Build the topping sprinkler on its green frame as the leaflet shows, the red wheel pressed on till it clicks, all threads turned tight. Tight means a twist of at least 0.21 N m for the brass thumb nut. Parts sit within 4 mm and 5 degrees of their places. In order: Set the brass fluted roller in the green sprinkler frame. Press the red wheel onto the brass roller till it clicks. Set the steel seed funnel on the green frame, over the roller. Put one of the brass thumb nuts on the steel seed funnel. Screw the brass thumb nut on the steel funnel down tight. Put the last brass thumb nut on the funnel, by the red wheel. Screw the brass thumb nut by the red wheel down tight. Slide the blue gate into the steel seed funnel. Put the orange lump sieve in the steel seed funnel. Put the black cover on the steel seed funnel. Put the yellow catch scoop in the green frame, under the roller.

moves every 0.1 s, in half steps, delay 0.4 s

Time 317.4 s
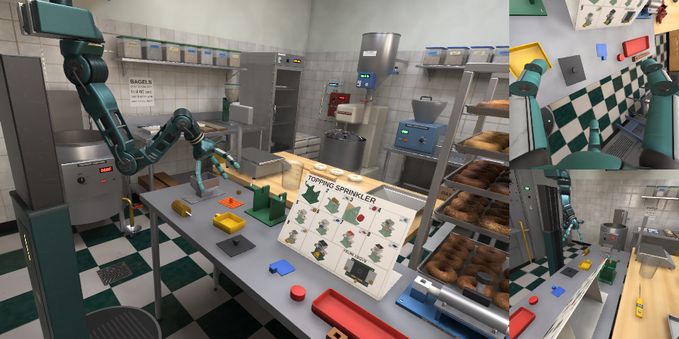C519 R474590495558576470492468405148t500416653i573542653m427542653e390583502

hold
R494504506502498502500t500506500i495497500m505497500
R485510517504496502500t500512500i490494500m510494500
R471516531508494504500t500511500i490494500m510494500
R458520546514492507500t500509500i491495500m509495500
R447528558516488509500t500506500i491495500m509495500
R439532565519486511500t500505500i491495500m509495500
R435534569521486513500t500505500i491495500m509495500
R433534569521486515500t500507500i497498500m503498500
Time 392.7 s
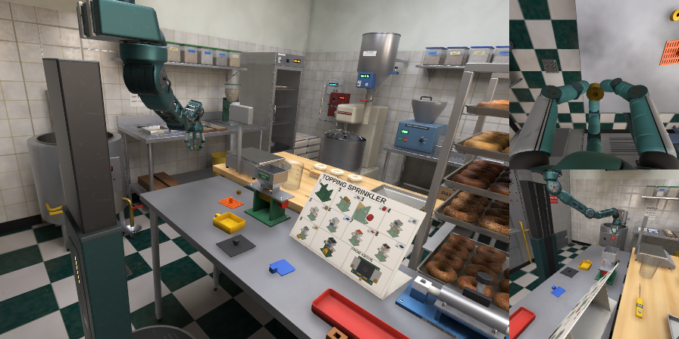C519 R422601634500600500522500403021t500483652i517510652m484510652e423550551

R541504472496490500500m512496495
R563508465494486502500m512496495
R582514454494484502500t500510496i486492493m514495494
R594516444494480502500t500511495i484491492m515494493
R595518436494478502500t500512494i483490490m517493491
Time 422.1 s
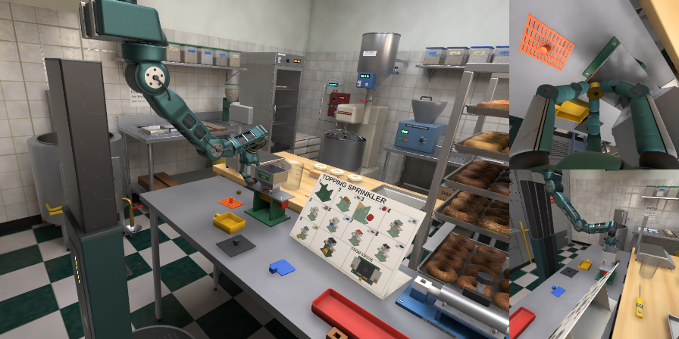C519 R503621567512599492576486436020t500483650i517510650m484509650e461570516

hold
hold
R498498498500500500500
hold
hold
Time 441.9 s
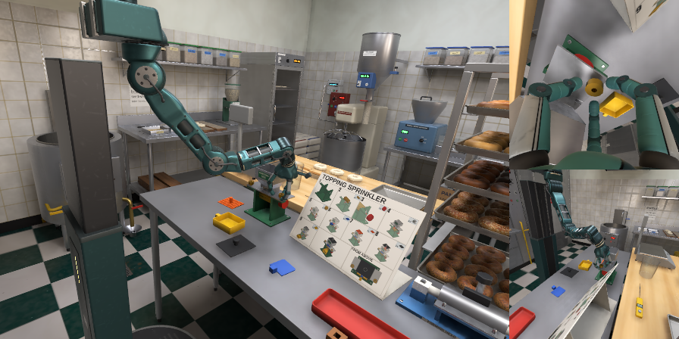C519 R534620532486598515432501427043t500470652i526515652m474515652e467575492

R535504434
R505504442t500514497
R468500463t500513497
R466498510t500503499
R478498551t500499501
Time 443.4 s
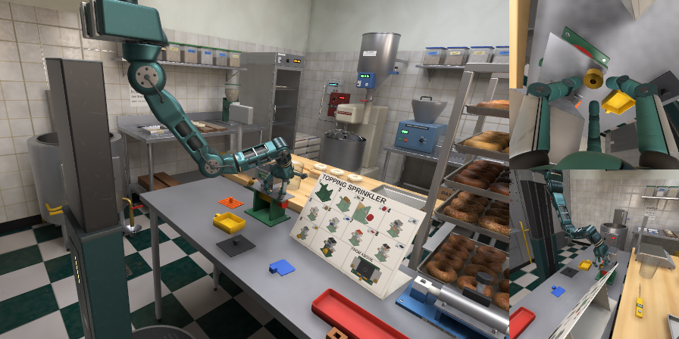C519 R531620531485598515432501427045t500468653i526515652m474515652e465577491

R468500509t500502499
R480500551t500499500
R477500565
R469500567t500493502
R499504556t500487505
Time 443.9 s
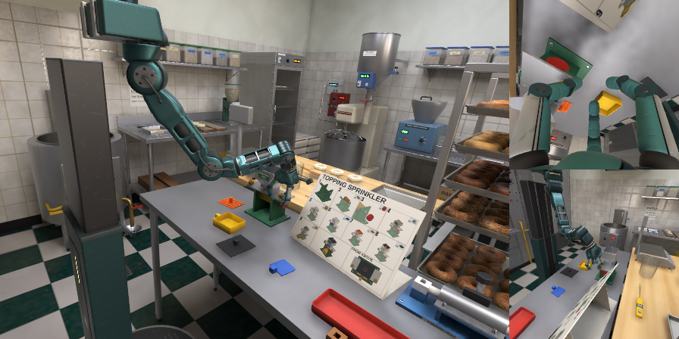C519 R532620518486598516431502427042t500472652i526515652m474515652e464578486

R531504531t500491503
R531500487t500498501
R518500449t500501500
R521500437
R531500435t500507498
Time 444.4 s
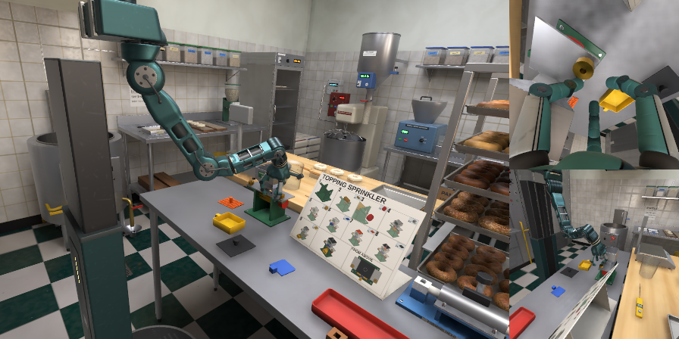C519 R528620532486598515432501427044t500469653i526515652m474515652e464577492

R501502444t500514497
R469500467t500512497
R466498512t500502499
R480498549t500499500
R477500565t500497501
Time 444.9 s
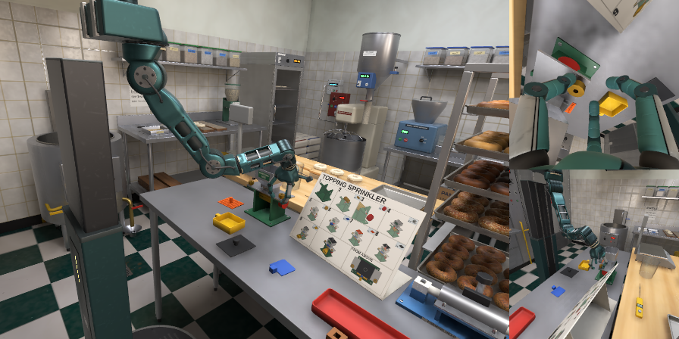C519 R536620521486598515432501427046t500466653i526515652m474515652e467576486

R471502567
R500504554t500487505
R531504531t500492502
R531500487t500498500
R518500449t500501499
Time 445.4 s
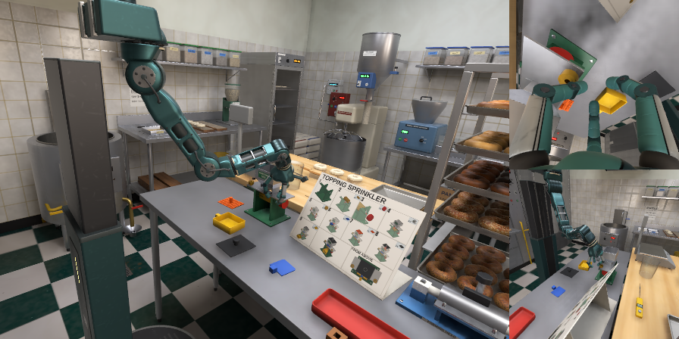C519 R527620527486598515431501427038t500478649i526515652m474515652e461579490

R521498437
R529500437t500507499
R502502446t500514497
R469500467t500512497
R468498509t500502499
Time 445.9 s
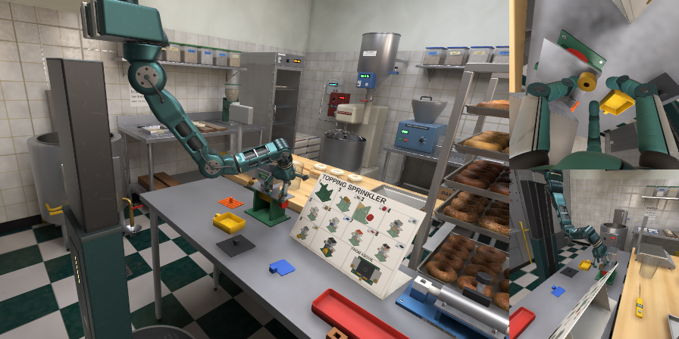C519 R533620527486598516432502427050t500460654i526515652m474515652e466576489

R480498549t500499501
R477500565t500497501
R469502567
R498504554t500486504
R531504531
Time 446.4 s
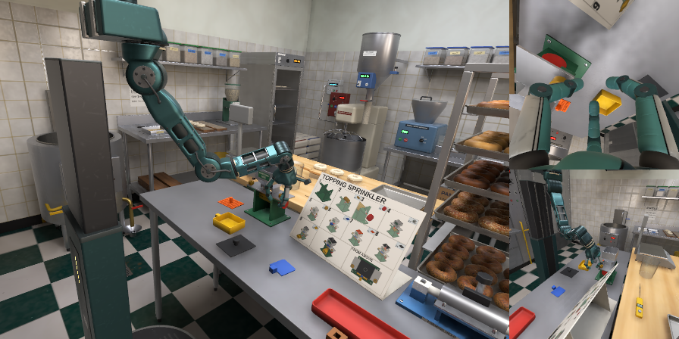C519 R531620521486598515432502427041t500473651i526515652m474515652e463578487

R532500489t500498501
R518500449t500501500
R523500435t500502500
R531500435t500507498
R500502446t500514497
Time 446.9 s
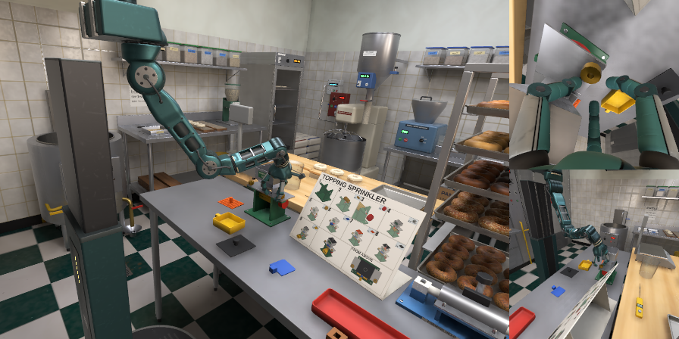C519 R531621533486598515432501427045t500468653i526515652m474515652e465577491

R467500469t500511497
R468498511t500502500
R482498549t500499501
R477500563
R465502566t500492502
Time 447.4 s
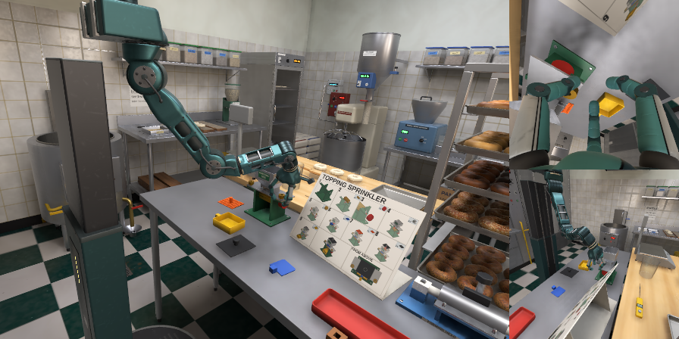C519 R534621518486598515432501427043t500470652i526515652m474515652e465578485

R476504545t500486504
R493504518
Rt500499500
Rt500502500
hold
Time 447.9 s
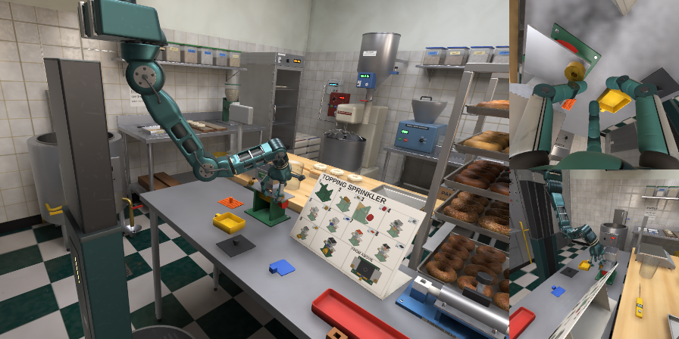C519 R526620530486598515432502427042t500472652i526515652m474515652e460580490

hold
R523500511
R541500516
R532500489
R516500453
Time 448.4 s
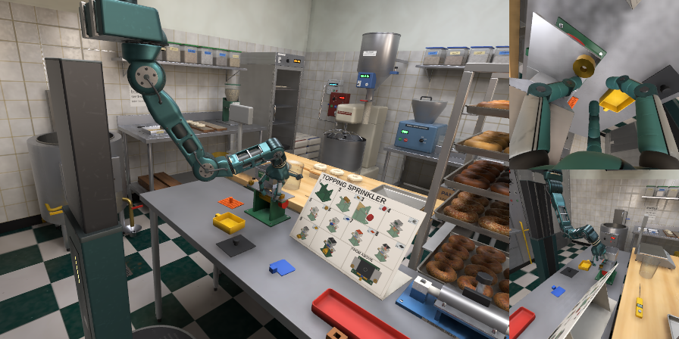C519 R525620530486598515432501427044t500470653i526515652m474515652e460580490

R523500437
R533500432
R501502442t500513497
R467500467t500511497
R466500512t500503499
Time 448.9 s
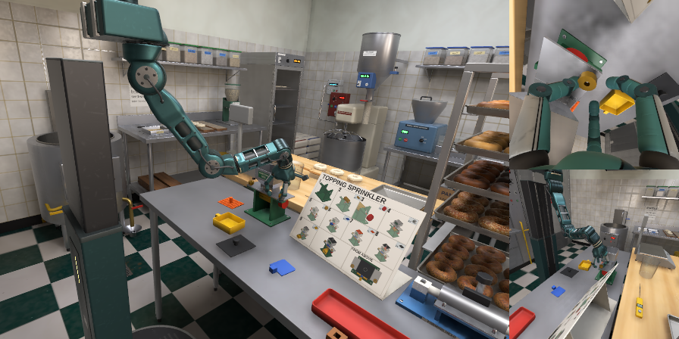C519 R532620529485598516432502427047t500464654i526515652m474515652e465577490

R480500551t500499500
R477500565
R471500565t500492502
R500504554t500487505
R531504531
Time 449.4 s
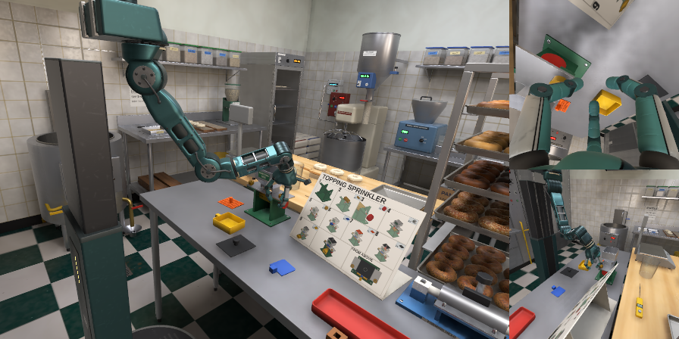C519 R531621519486598516432502427042t500472652i526515652m474515652e464579486

R531500487t500499500
R518500449
R521498437t500502499
R531500435
R501502444t500514497
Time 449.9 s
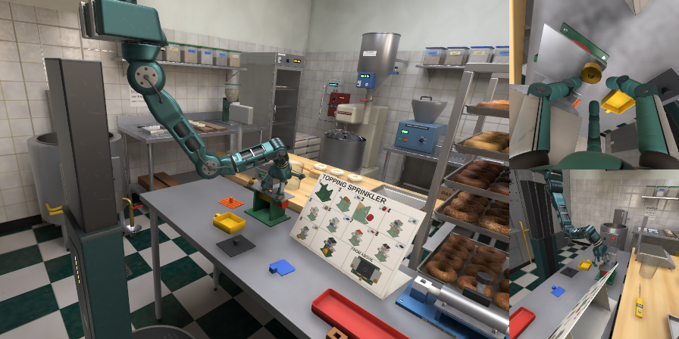C519 R530621533486598515432501427044t500468653i526515652m474515652e464577492

R469500467t500512497
R468498511t500502500
R480498549t500499501
R477500565t500497501
R469502567
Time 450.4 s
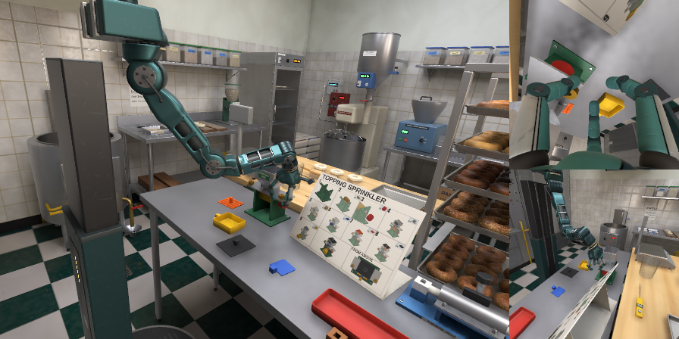C519 R534621518486598515432501427043t500470652i526515652m474515652e465578485

R499504556t500486504
R531504531
R531500487t500499500
R518500449
R521498435t500502500
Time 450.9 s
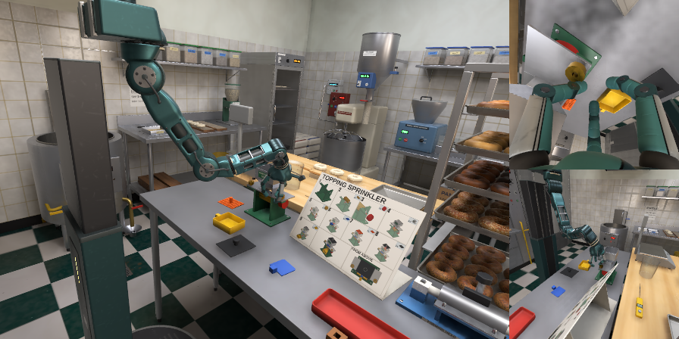C519 R527620528486598515431502427040t500475651i526515652m474515652e461579490

R531500435
R502502446t500514497
R469500467t500512497
R468498509t500503499
R480498549t500499500
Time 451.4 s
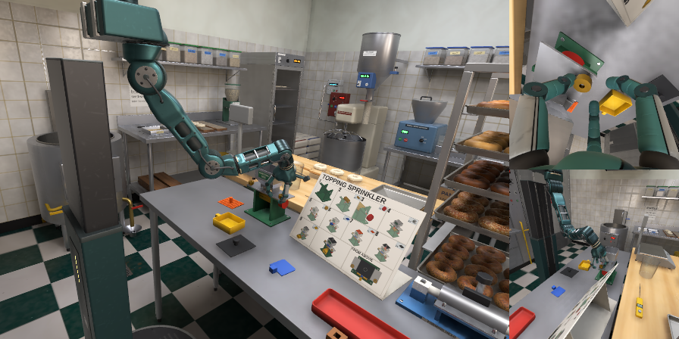C519 R535621524486598515432502427051t500459654i526515652m474515652e468576487

R477502565t500497501
R469502567
R498504554t500486505
R531504531
R532500489t500499500
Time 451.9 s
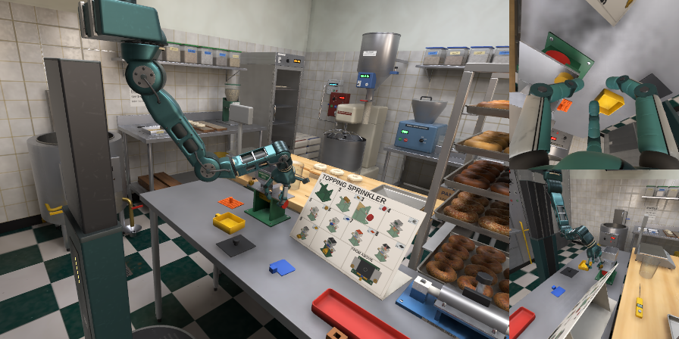C519 R530621522486598515431501427039t500476650i526515652m474515652e463578487

R518500451
R523498435
R533498432t500506499
R505502440t500514497
R468502465t500513497
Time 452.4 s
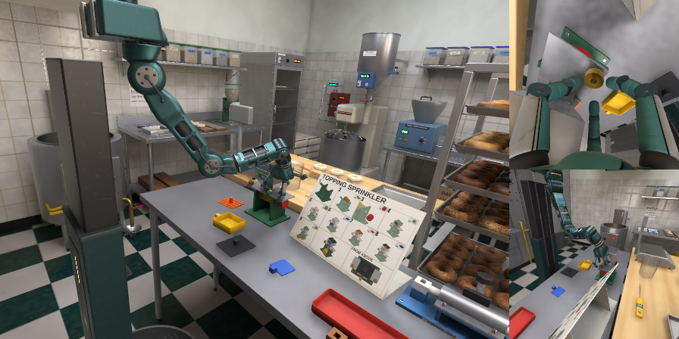C519 R531621531486598515432501427045t500468653i526515652m474515652e465577491

R468500509t500503499
R480498551t500499500
R475500567t500497501
R467502568
R495506556t500486505
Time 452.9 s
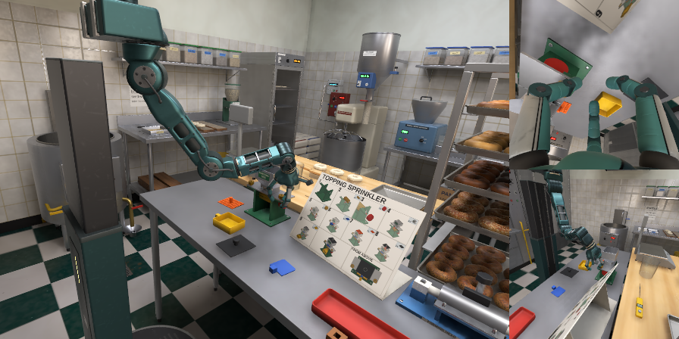C519 R532621518486598516432502427042t500472652i526515652m474515652e464579486

R531504533t500492503
R534500488t500498500
R518498453t500501500
R524498465
R540500488500498498500t500503499i498499500m502499500
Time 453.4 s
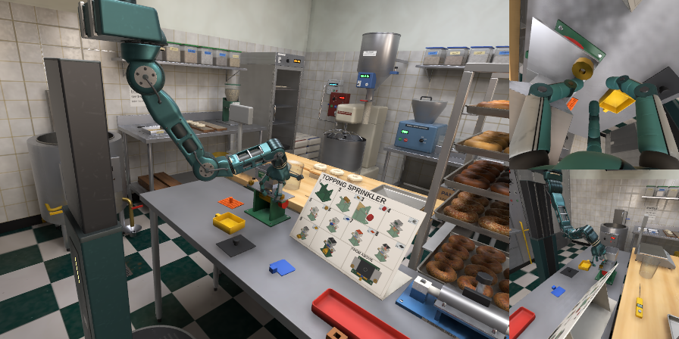C519 R528621532486598515432501427044t500469652i526515652m474515652e464577492

R530500501500486496500t500506498
R512500507500472494500t500508497i492495497m508495497
R501500512502464492500t500512497i487492495m513492495
R497500512502462492500t500501501i499500501m501500501
R494500508502462492500t500497501i504502502m496502502
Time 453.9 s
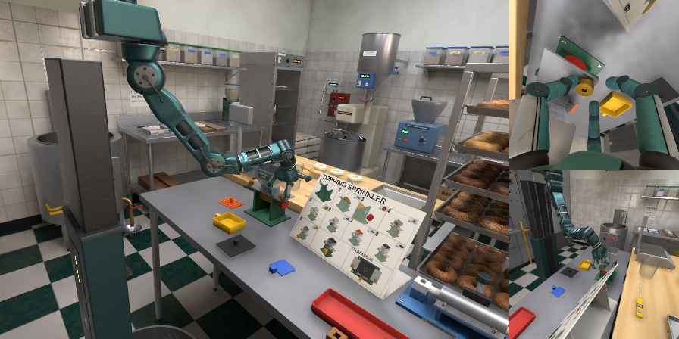C519 R536621528486598515434502425044t500467653i525515652m475515652e470573490

R496500508502464492500t500501500i500500501m501499500
R498500508502464492500t500510497i490494496m510494496
R500500508502466494500t500514495i484491492m516491492
R498500504502478496500t500500501i504502502m496502502
Rt500498501i499499500m500500501
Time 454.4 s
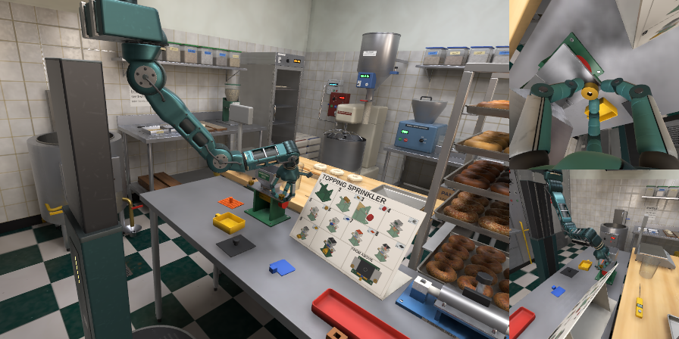C519 R537621530488599511463506408035t500471652i521512652m479512652e473571491

Rt500501500i495497498m504498499
Rt500499500i497498499m502499499
R500500502t500500501i502501501m497502501
Rt500502502
Ri502501501
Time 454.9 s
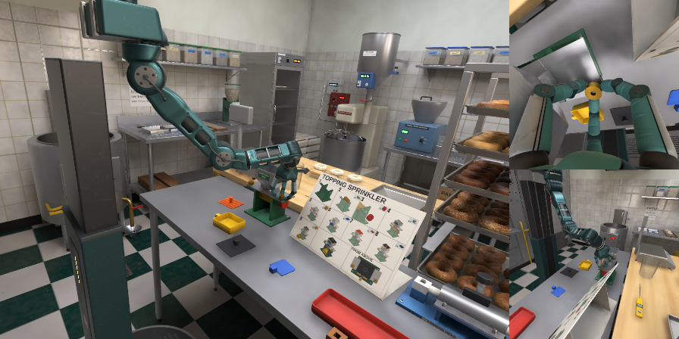C519 R537621531491599510482509402027t500476651i518511651m482510651e475569492

R500500500t500504500m498501501
Rt500506500
Rt500506500
Rt500506497i493496497m507496497
Rt500517490i478487488m522488488
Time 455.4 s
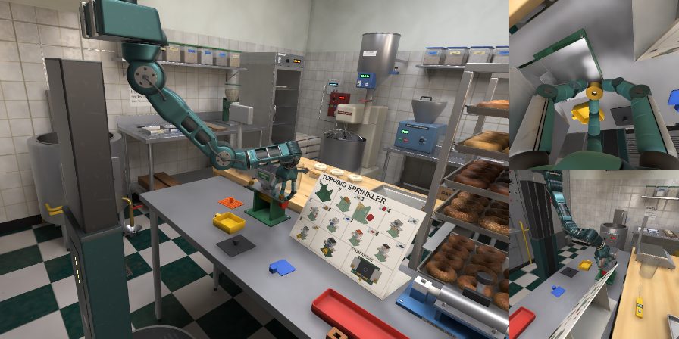C519 R537621531491599511482509402028t500478653i520511652m481511652e475569492

Rt500527482i466481476m533481476
Rt500527483i467481476m530483478
R500500498500502500500t500522487i472484481m524486484
R500498498500514502500t500524486i469482478m527485481
R498496496500528502500t500527483i466480474m530483477
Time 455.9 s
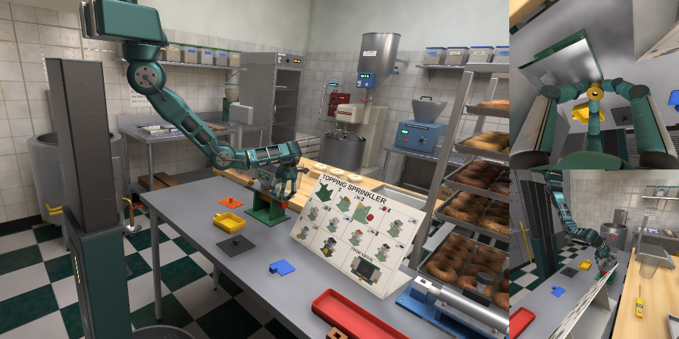C519 R537621532491599510482509402021t500483652i518511652m484509650e475569492

R498496496500534502500t500528482i465479472m531482475
R498496496502534500500i466480473
R496496498502526500500i468481475m532481475
R496496498500518500500i468481475
R496496498500514502500
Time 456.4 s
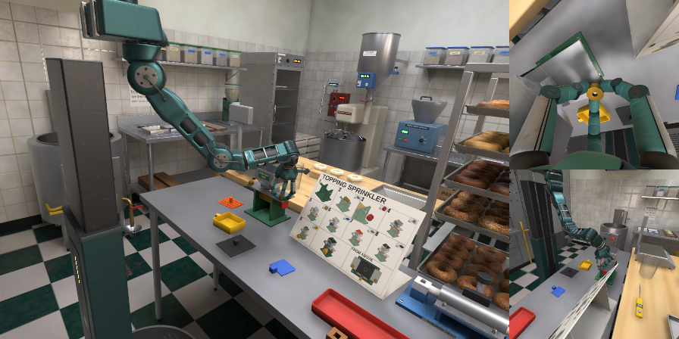C519 R537621532492599511466508406020t500483651i516509651m484509650e471572492

R496496498500514502500
R496496498500514500500
R496496498500514500500
R496496498500512500500t500527483i468481475m532480474
R496496498500512500500
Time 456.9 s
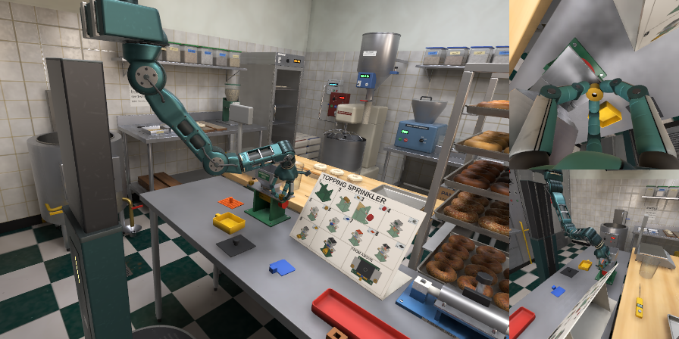C519 R537621531494599513451508413019t500484651i516509651m483510651e468574491

R496496498500514500500
R496496498500514500500i468481475m532480474
R494496498500514500500i468481475m532480474
R498498498500498500500i468481475m532480474
Ri468481475m532479474
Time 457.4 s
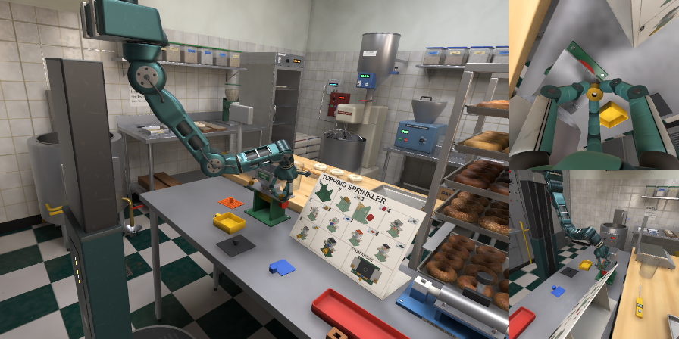C519 R537621531496599513443508418019t500483651i516509651m483510651e467576491

Ri469481475m533479473
Ri469481475m532479473
Ri469481475m532479473
R496498498500502500500t500522487i474484481m527482480
R496496498t500509496i489493494m511492494
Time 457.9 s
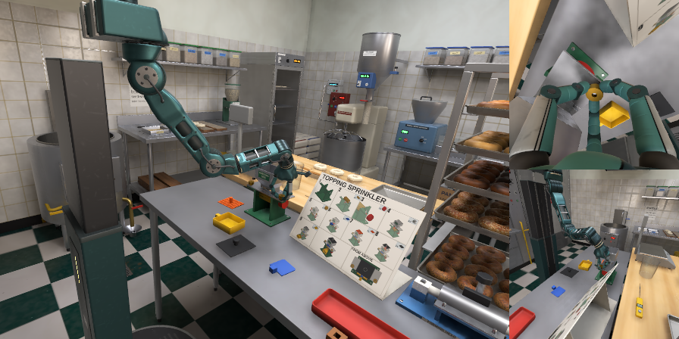C519 R537621531496599513442509419019t500484651i516509651m483510650e466576491

R496496496t500499500i500500501m500500501
R496496496500500502500t500499500i501500500m499500500
R496498496500498502500t500499500i501501500m499501500
R498500498500494500500t500499499i501501499m498501499
R498500500500488500500i501501499
R498500500500474500500
R500500500500458500500m501500500
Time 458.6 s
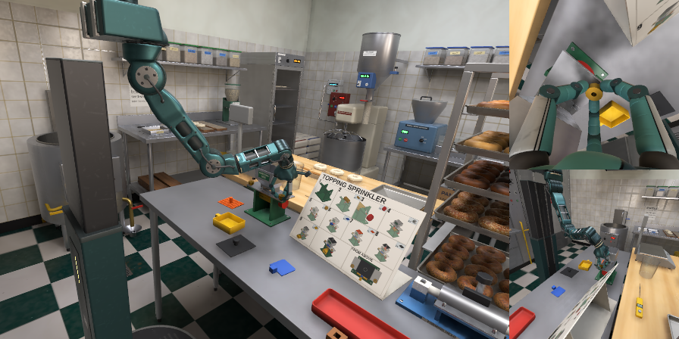C519 R537621531496599513441508419024t500480652i518510652m482510651e466576491

R500500500502450500500t500502499i499500500
R500500500502450500500
R500498500500468500500t500502499
R500498500500488500500t500502499
hold
